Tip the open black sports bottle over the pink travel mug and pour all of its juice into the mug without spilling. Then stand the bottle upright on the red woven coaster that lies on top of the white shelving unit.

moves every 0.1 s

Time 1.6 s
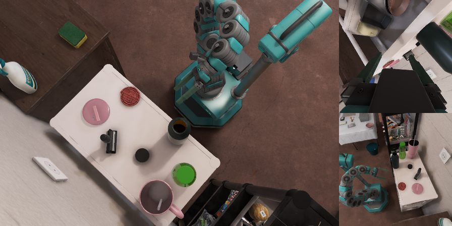C578 R509757326430552450508436423080e552744416

R513465479485494490500e492491496
R514466478486495490500e493491494
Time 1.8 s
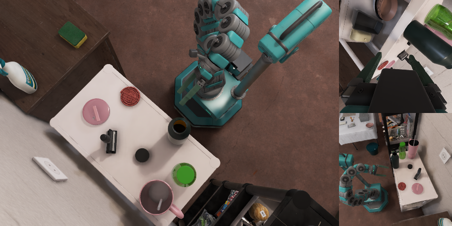C578 R513747320438550440505426433080e550742415

R516468477486494489500
R517471476486495488500
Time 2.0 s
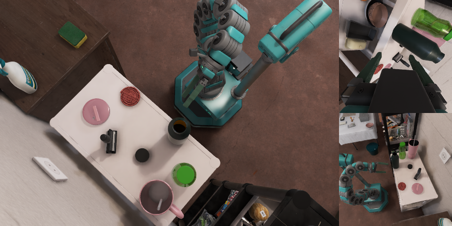C578 R516740316446549432500419441080e548740413

R516475477487497488500
R513481482488499487500
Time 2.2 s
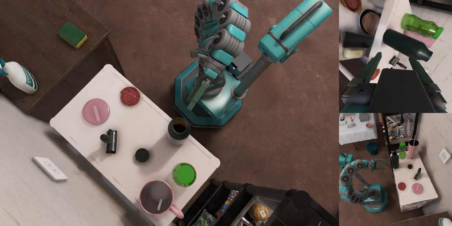C578 R520734311451547427493414449080e548738411

R508488488489502487500
R505494493488507484500
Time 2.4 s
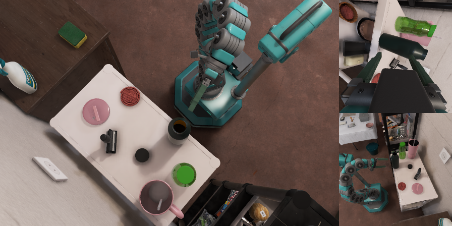C578 R521732309454546424482412457080e548737409

R502498497486512478500
R500499499483516472500
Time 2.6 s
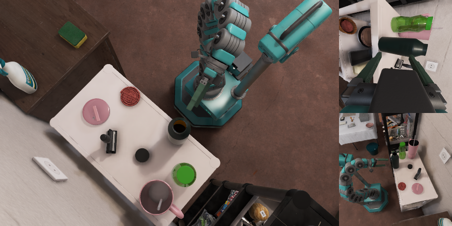C578 R522732308454546424461413470080e550737410

R499500499480519467500
R499500500479521464500
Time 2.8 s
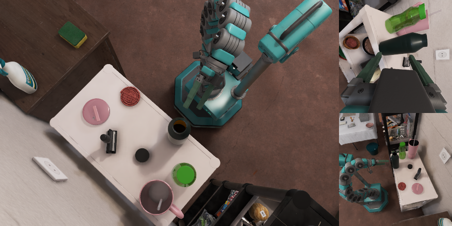C578 R522732308455546424436424492080e553736410

R499500500478522463500e511500501
R499500500478522464500
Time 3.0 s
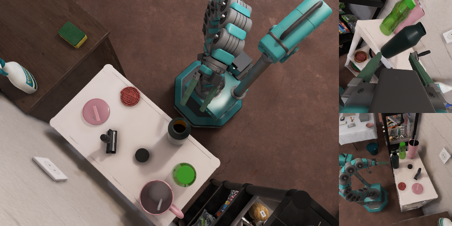C578 R522732308455546424418445516080e556736410

R499500500480520466500
R500499500482517470500
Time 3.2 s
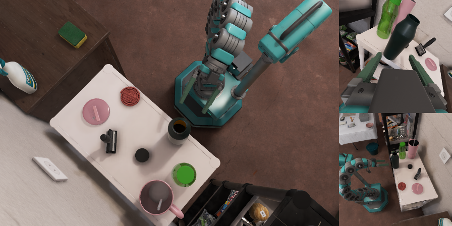C578 R522732308455546424411471535080e559736410

R499500499485515476500
R499500500490511483500
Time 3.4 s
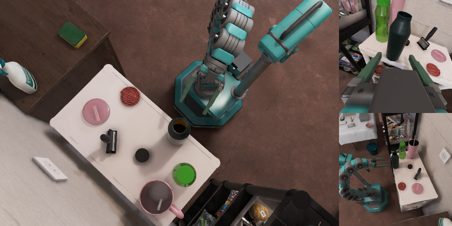C578 R522732308454546424412490547080e561736410

R499500500494506489500
R499500500497503494500
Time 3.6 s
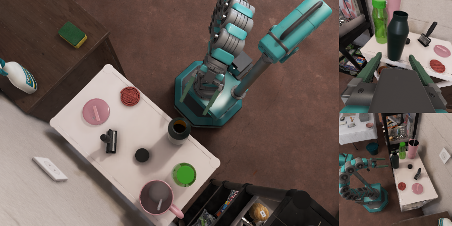C578 R522732308455546424414498550080e562736409

R499500500499502497500
R499500500
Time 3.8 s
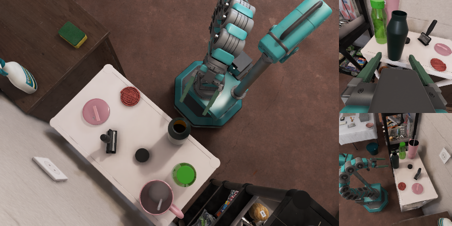C578 R522732308454546424414500551080e563736409

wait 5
R498500500
hold
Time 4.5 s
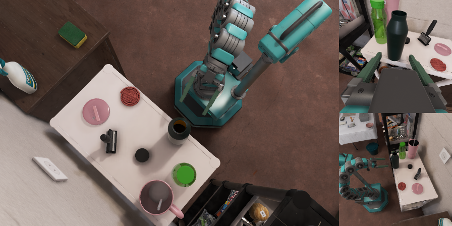C578 R522732308454546424414499551080e563736409

hold
R498501499
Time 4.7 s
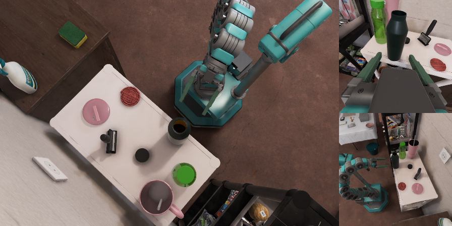C578 R522732308454546424414499551080e563736409

R497502496
R494504492
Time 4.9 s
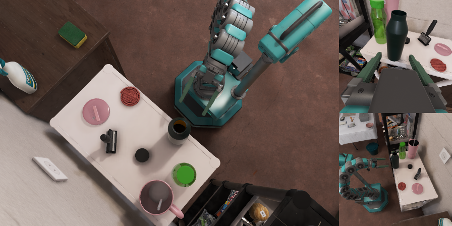C578 R521732308454546424414499551080e562736409

R490508485499500499500
R486511479
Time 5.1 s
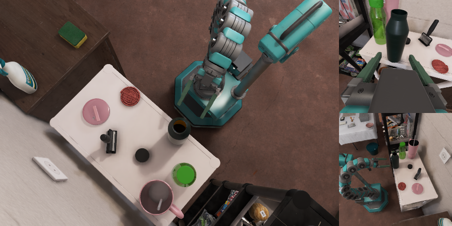C578 R519734304455546424414500551080e561736407

R484513475
R484515474
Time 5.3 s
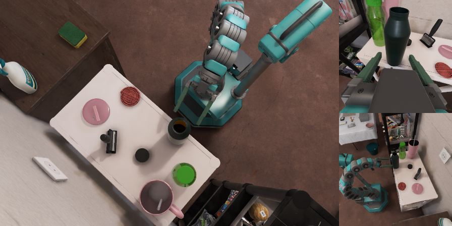C578 R516737299455546424414501551080e559736403

R485514476
R486513479e488501486
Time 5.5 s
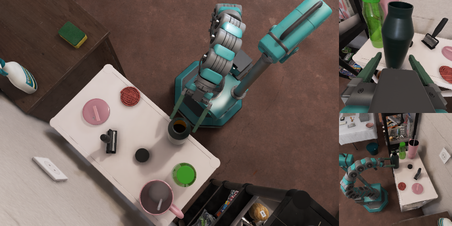C578 R513740293455546424414500551080e557736399

R488511481
R490509483
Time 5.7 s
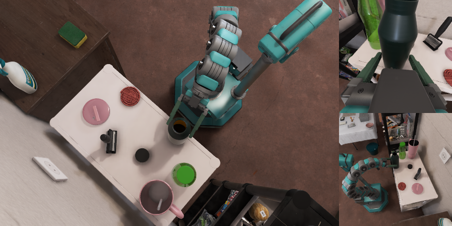C578 R510743289455546424414501551080e555736396

R491508486
R492508489
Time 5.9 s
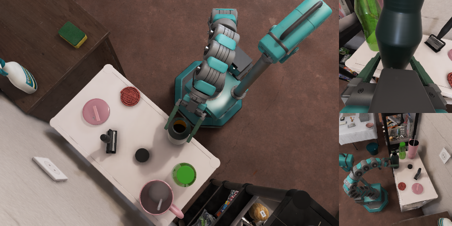C578 R508745285455546424414501551080e553736393

R494505493
R497502496
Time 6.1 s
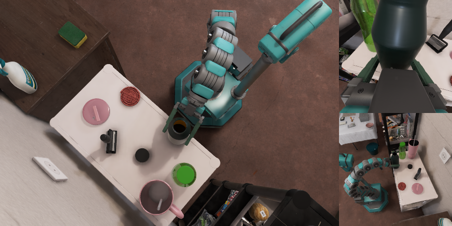C578 R507746284455546424414500551080e553736392

hold
R499500500
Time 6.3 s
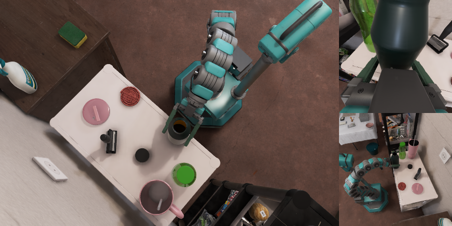C578 R507746283455546424414501551080e553736391

R499500500500500500495
hold
hold
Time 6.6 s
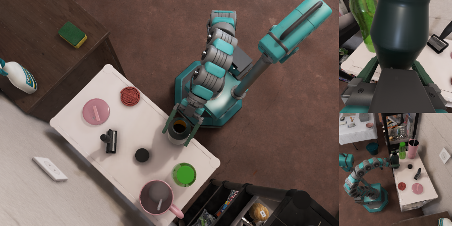C578 R507746283455546424414500551076e553736391

R499500501500500500495
hold
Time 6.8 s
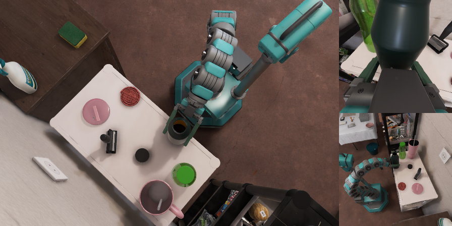C578 R507746283455546424414500551075e553736391

hold
hold
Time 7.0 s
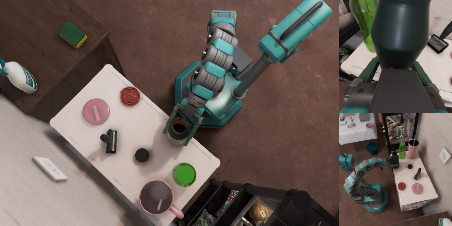C578 R507746283455546424414500551075e553736391

hold
R497496500
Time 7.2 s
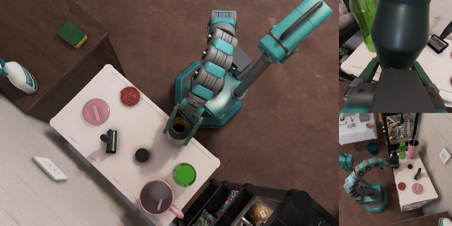C578 R507746283455546424414500551075e553736391

R494491499501500501500
R489484496502502503500
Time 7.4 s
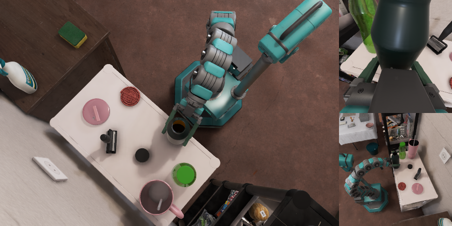C578 R505745283454547424414499551075e552736390

R483480494504504506500
R477479491506506509500
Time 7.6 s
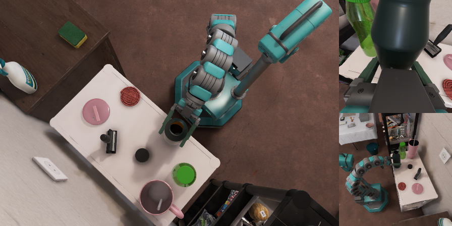C578 R502740281451547427416494553075e552734385

R472479489508508511500
R470481487509510512500
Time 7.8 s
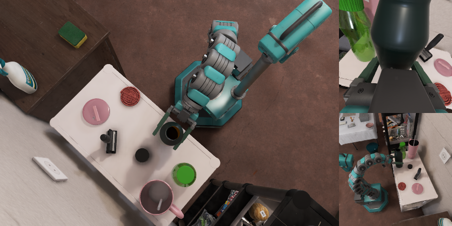C578 R498737280445547431418487556075e553732376

R467480485508510514500
R465482484508509514500
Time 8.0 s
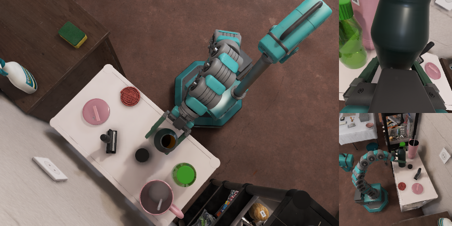C578 R491733276436547439424475561075e554731365

R465482484507509515500
R464482482507509515500
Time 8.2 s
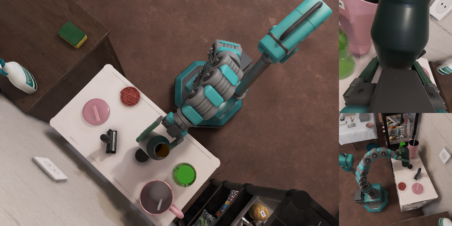C578 R481728272425542448434461564075e554732355

R465483481507508515500
R467483482506508516500
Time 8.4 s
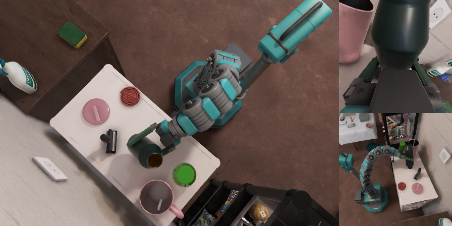C578 R473724267418536456443450565075e552734343

R469485483506508516500
R474485486506506515500
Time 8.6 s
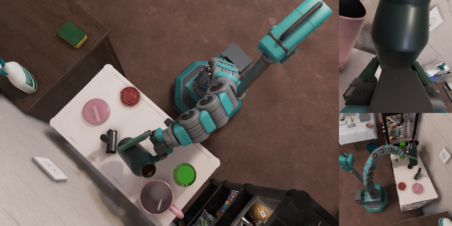C578 R466721263412528463454441566075e550737333

R479489488505505513500
R486492494503504510500
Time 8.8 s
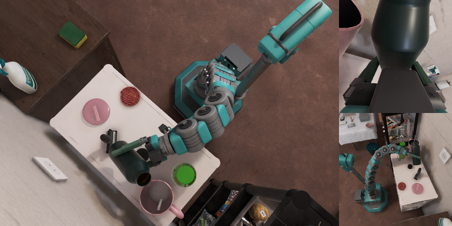C578 R461719260408520467463434565075e548739327

R493495496502502506500
R498496500500501503500
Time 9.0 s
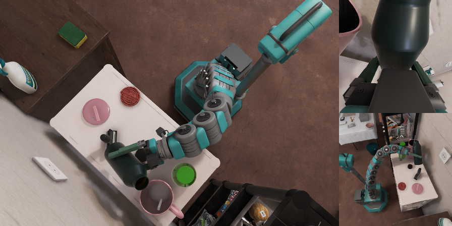C578 R459718258406516470467431564075e548741325

R499498501
R500498502
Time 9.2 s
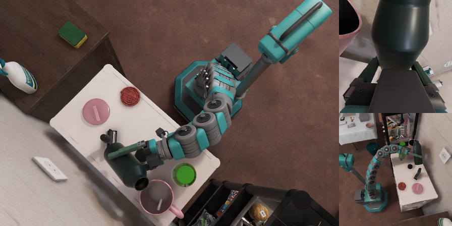C578 R459718258406515470468431565075e548741325

hold
hold
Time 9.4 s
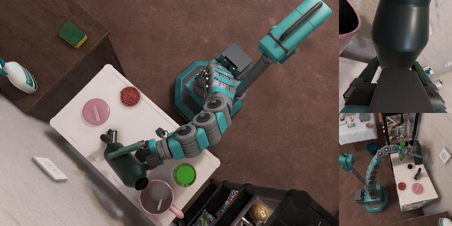C578 R459718258406515470468431565075e548741325

hold
R501498502
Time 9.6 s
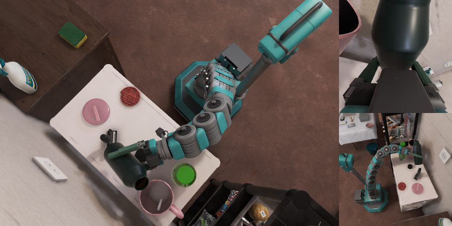C578 R459718258406515470468431565075e548741325

R501498503
R501498503
